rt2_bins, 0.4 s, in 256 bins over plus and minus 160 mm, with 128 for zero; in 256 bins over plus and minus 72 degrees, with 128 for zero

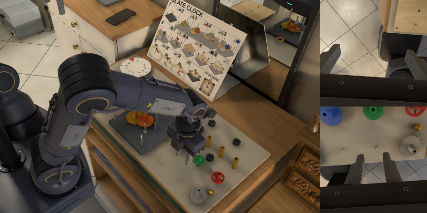R 380 -370 121, 0 0 -100, 1 -100 0, 30. L 364 340 338, 0 0 -100, 0 -100 0, 110. Base. Camera -46 -748 914, 46 53 -71, 76 -65 1

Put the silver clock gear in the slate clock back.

0 117 66 114 128 128 128 185 128 128 128 128 128 128 0 128 128 128
